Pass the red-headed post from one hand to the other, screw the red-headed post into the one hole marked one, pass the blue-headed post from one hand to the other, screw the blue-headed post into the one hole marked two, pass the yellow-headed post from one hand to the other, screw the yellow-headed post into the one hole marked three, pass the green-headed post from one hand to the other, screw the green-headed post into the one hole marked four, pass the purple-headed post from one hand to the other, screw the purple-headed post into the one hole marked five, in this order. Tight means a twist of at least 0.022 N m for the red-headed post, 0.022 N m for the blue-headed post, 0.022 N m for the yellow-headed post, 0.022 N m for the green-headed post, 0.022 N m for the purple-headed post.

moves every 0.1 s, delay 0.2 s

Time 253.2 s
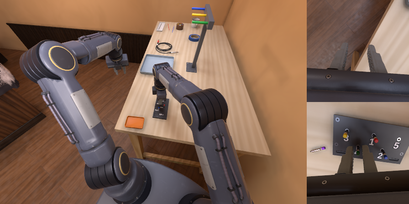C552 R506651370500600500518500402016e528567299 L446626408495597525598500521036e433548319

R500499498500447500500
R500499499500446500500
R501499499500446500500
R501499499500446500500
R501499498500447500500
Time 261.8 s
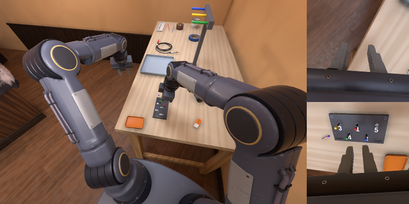C552 R509630359483596521492520402016e541544278 L454628406495597525598500521036e434548319

R503491490508482499500 L552510485
R503492490508483499500 L551510486
R502492490509483499500 L551510485
R503492490509484499500 L550510486
R503491490509484498500 L550511486
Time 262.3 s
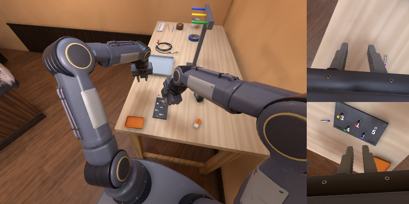C552 R510626354475593529524534409016e549539272 L481634399495597525598500522036e443547323

R502491490510484498500 L541514488
R502492490510484498500 L529520491
R502493491508486497500 L516522495
R502495494506489498500 L507519498
R501496496504494499500 L501511499
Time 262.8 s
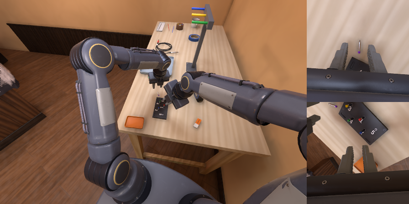C552 R511622349469588536550548428016e558536265 L502643394494597525598500522036e454550329

L500505499
hold
hold
L499508501500499500484
L498516503
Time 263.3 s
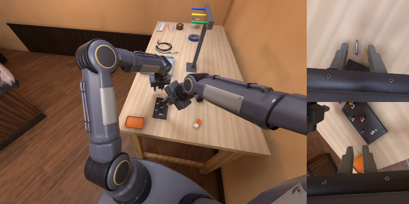C552 R512621348467586538556550434016e561535262 L503648394495597525598500522036e456552332

L498518504500498500500
L499515503
L499509501
L499504500
hold
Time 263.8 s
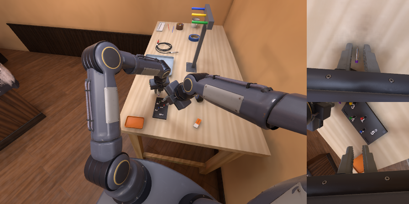C552 R511621348467587538556550434016e561535262 L502655395494597525597500524020e458555335

hold
L500499499500500500480
hold
hold
hold
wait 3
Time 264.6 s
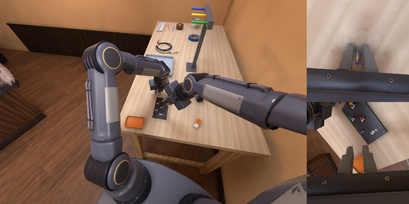C552 R511621348467587538556550434016e561535262 L502656395494597525597500524008e458556335

hold
L500483499
L500468499
L501465495498499498500
L501472490495497496500
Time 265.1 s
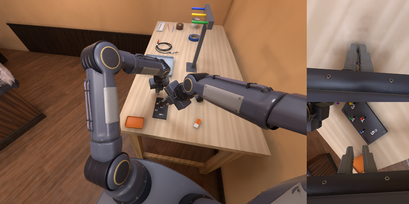C552 R511621348467587538556550434016e561535262 L502652395494597525597500524005e457555334

L500484485490495493500
L500492480487494490500
L500496478486493490500
L500496477485493490500
L500496478484493490500
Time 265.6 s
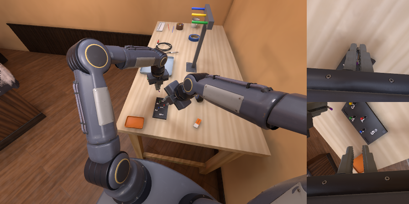C552 R511621348467587538556550434016e561535262 L502641388505599510594492532005e451551330

L500496478484493490500
L500496477484493491500
L500495477484493492500
L500495477483493492500
L500495478483494492500
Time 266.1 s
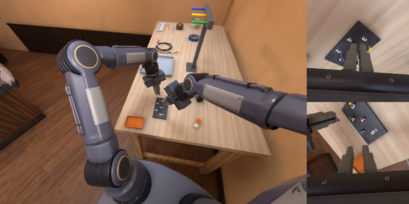C552 R512621348467587538556550434016e561535262 L502640377523596483587488548005e444553330

L500495478483494493500
R499500500 L500494477483494493500
R493504508 L500494477483495494500
R487508515 L499494480484495495500
R486509515 L499495484486496496500
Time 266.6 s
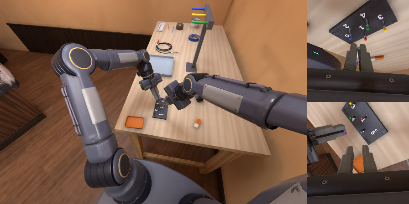C552 R511621349467586538556550434016e561535263 L502637365539582458579493561005e438556331

R490506510 L500496489491497497500
R496503504 L501498493495499498500
hold
hold
hold
